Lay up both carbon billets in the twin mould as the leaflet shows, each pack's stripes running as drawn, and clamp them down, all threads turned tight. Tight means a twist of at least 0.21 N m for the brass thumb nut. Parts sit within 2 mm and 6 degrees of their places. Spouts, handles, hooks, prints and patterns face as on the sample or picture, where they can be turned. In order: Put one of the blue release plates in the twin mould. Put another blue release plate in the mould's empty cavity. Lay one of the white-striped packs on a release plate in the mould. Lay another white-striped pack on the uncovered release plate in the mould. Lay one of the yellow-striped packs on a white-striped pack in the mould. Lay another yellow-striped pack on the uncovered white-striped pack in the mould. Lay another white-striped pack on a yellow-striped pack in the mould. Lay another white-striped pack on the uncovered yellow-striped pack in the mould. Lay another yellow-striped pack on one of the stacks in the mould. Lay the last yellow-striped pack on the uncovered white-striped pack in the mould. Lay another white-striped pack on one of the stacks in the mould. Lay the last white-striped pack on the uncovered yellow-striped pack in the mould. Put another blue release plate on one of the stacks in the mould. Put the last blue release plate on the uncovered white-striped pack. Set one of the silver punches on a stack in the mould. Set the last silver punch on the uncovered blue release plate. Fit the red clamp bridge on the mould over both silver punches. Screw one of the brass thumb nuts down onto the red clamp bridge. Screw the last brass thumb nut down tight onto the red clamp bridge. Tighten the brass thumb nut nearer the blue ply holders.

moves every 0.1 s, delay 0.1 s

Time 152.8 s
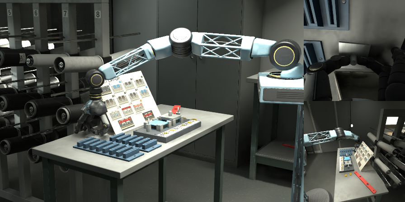C513 R432660767500600500418500557013t500478657i530606671m500515659r470606671e537550795

Rt500511495i500492505m500481489r500494504
Rt500510495i500493503m500482490r500494503
R502493499i500496502m500483490r500497502
R505481497i500497501m500483491r500499500
R515471491t500509496i500498501m500484491r500498500e507471512
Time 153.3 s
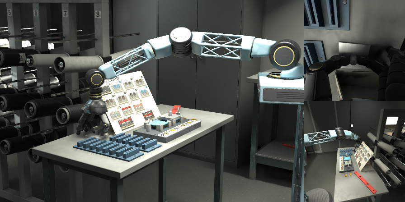C513 R433658767500600500418500557014t500478657i530597676m500515660r470601674e538547796

R527466483500499500500r500499500e512461518
R538470475r500497501e515455517
R545476471i500499500r500496502e515457514
R551481471e517457512
R555482475500499499500e519458512
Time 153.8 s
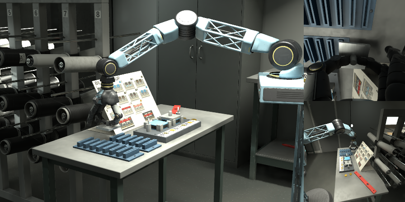C513 R453644754499600500417499556014t500478657i530594676m500515660r470596676e546524804

R558480484e523458515
R561478493e527458518
R560478509499499499500e533458523
R557479524e537462528
R551480538499499498500e540468532
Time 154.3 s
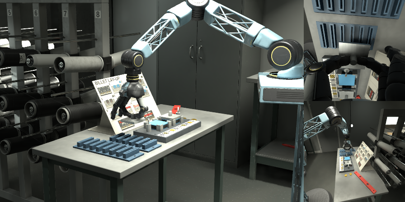C513 R483633754498600501416498555014t500478657i530594676m500515660r470595676e562501814

R544482547e542473533
R539486551e542479533
R537491552e541483531
R532505545e530493526
R523523533500499499500e513506519
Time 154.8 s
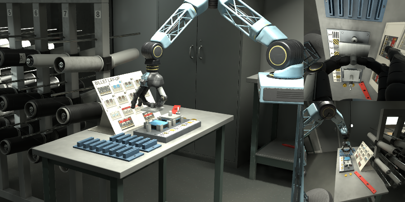C513 R504628779499600500416500554014t500478657i530594676m500515660r470595676e583490830

R512533518e498515512
R505531507e491516505
R501519501
R500508500
hold
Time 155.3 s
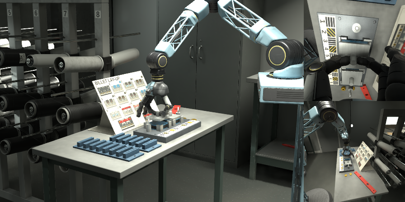C513 R507641784500600500415500553014t500478657i530594676m500515660r470595676e581496833

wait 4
R500500500
hold
hold
hold
R501502500499499500500
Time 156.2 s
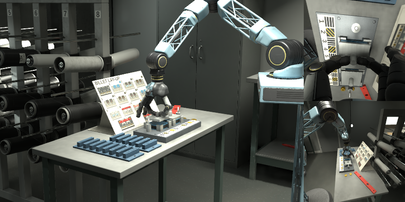C513 R507641784500600500415500553014t500478657i530594676m500515660r470595676e580496833

R500506500499498501500
R500509500
R500509500
R500508500
R500506500
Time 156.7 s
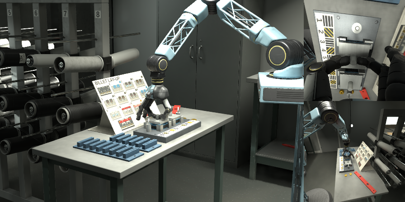C513 R507645784499600499415500552014t500478657i530594676m500515660r470595676e579498834

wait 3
R500501500t500507497m500488494
Rt500502499m500496498
Rt500499500m500500501
Rm500501500
Rt500499500
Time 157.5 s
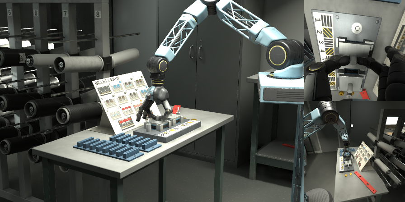C513 R507646784499600499415500552018t500476658i530594676m500517660r470595676e578499833

Rt500499500m500500499
Rt500497500m500502500
Rt500495500i500510495m500507500r500510495
Ri500517491m500508500r500517491
Rt500499500i500517490m500505500r500519489
Rt500502500i500516489m500501500r500515490
Ri500513491r500510492
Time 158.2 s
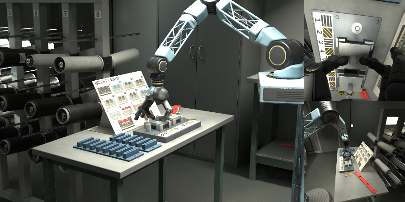C513 R507646784499600499415500552029t500472657i530611667m500524660r470613666e578499833

Ri500509493r500506495
Ri500506495r500505496
hold
R501497500t500498500i500503497m500502500r500505496
R502487502t500495500m500506500r500503497e509494504
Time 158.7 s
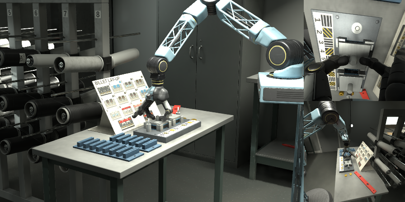C513 R507646784499600499415500552026t500474657i530620661m500523660r470622660e579498833

R504475507500499500500t500491500m500509500e517487506
R513469521500498500500t500492501i500503497m500508500r500503497e529481511
R523472536500497499500i500503497e539480517
R531484548500496499500t500497500i500503497e544486523
R534496554499496500500i500503497e545493526
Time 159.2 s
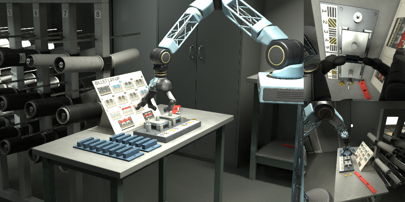C513 R514634795499600500413500549045t500465658i530618663m500533660r470622659e595490840

R534504556499496500500e544499527
R534505558500495499500e542501525
R533506558500495499500e541503523
R531505559500495499500i500506495e541505521
R529506560501495499500e540508521
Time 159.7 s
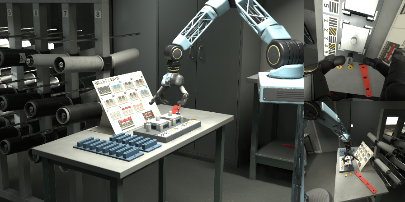C513 R531636825499600498409500541046t500464658i530616665m500533660r470622659e618491854

R526506561501494500500e537510519
R521506562501494500500i500505496e534513518
R516507564500494500500i500505496e529518518
R505508564500493499500i500505496e519523518
R494509564501492499500i500504496e508528518
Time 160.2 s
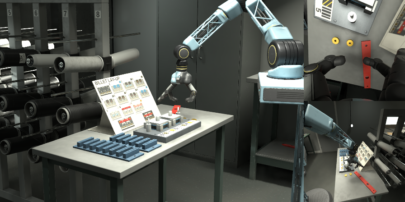C513 R543639859500600499405500530046t500464658i530622660m500533660r470622659e635500864

R484513560501491500500e496533516
R479519553501491500500i500503497e488536514
R481529539502494500500i500505496e484537512
R486537525502496500500e484535510
R493536512i500502498
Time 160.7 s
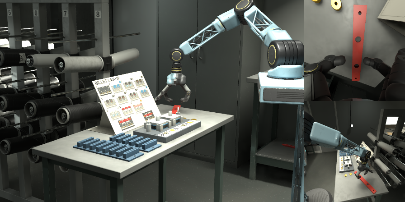C513 R535652887501600499401501516046t500464658i530625657m500533660r470622659e630519872

R497528503
R499515499
R499505499501500501500
R499499499
hold
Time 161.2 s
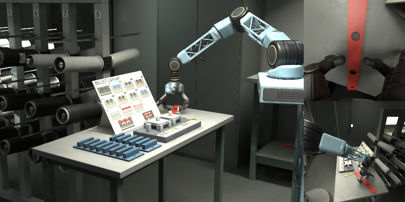C513 R534660888500600500401500516046t500464658i530625657m500533660r470622659e628524873

hold
hold
R500503499
R499507499
R499509499
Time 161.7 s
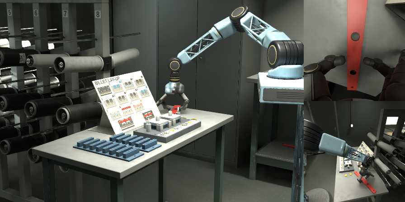C513 R534661887500600500401500516046t500464658i530625657m500533660r470622659e627524873

R500509500
R501508500
R500506500
hold
hold
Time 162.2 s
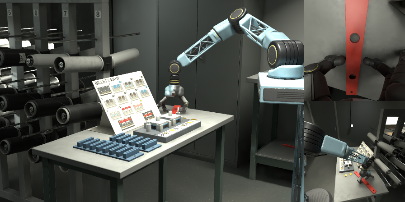C513 R533664887500600500401500516045t500464658i530625657m500533659r470622659e626526873

hold
R501502500m500502501e501504502
R501503500
Rm500502502
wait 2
Rt500502501m500498502r500502498
Rt500505500m500494501
Rt500509500m500491501
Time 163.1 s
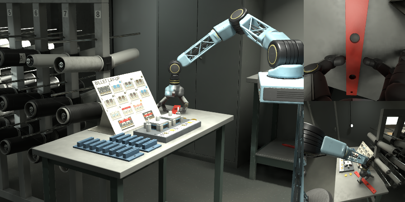C513 R533664887500600500401500516044t500465658i530625657m500532659r470622659e627526873

Rt500501500m500489501
Rt500502499i500499501m500498499
Rt500508497i500494505m500489495r500499500
Rt500515494i500493506m500481490r500496503
Rt500516494i500492506m500478489r500492506
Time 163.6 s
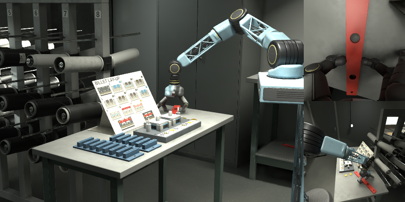C513 R534664887500600500401500516035t500469657i530622659m500527659r470621660e627527873

Rt500517494i500492506m500476489r500491507
R501502499i500492506r500491507
Ri500492506m500476488r500492506
Ri500492506r500492506
hold
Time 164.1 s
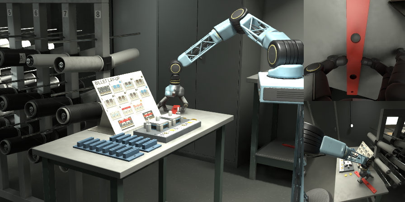C513 R533664887498600501401498516033t500470657i530616664m500527659r470615665e628526874

R502496499i500492505m500475487r500493505
R502484499
R501468500i500492505e503483495
R499453500i500492505e507475493
R499443498i500492505e509469491
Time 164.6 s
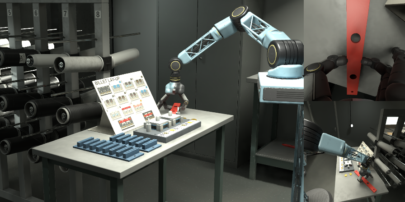C513 R534655887499600500401499516033t500470658i530607670m500527659r470606672e630519872

R499441494500501499500i500492505e509466489
R497448482500503499500i500493503e505466487
R493457466500505499500e499467484
R490470452500506500500
R488485442499507500500i500498501
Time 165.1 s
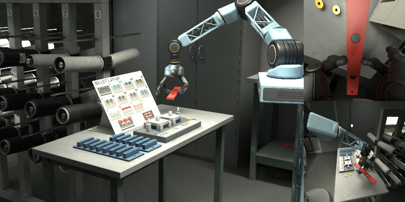C513 R531628874500600501402500522033t500470658i530596675m500527659r470605672e632501864

R487495437499508500500e478481484
R487499436499509499500e476485484
R487499436500509500500e474485482
R487499435500509500500e472486481
R487499435500509500500e471487480
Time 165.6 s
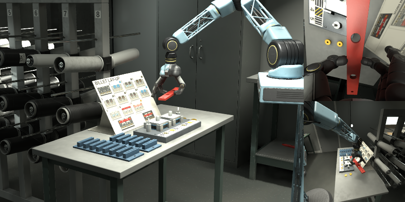C513 R525627844500600501407500536033t500470658i530594676m500527659r470605672e618491854

R487499436499508500500e470488478
R487499436499508500500e469489476
R487499436499508500500e468491475
R488504441500508500500e467495477
R490512449500507500500e467501480
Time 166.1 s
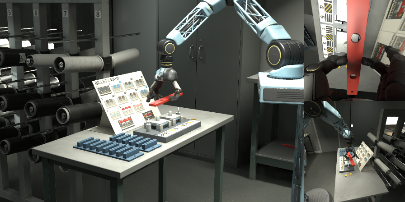C513 R518628810501600500413500550033t500470658i530594676m500527659r470605672e601486841

R492519463499505501500e471507486
R496522479499503501500e480511494
R499517492
R500508498
hold
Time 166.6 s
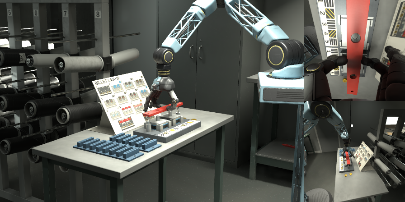C513 R515637796500600500417500556033t500470658i530594676m500527659r470605672e591490837

hold
hold
R501502500
R502505499
R501507499
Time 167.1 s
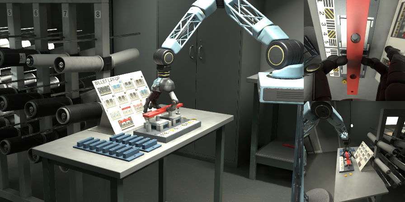C513 R516638796500600500417500556033t500470658i530594676m500527659r470605672e591490838

R500505500
R500502500
hold
hold
R500499500
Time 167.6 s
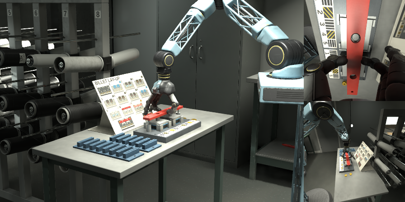C513 R516641796500600500417500556033t500470658i530594676m500527659r470605672e590491838

R500500500
R500504500
R500508500
R500509500500501500500
R500507500
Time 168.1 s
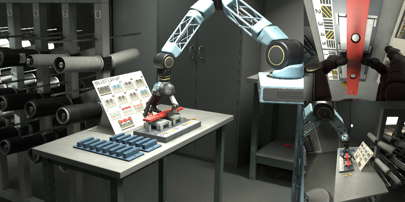C513 R516644796500600500417500556033t500470658i530594676m500527659r470605672e588493837

R500505499500500501500e498505502
R500505500500499501500
R501505500
R501503500500500500500
R500501500
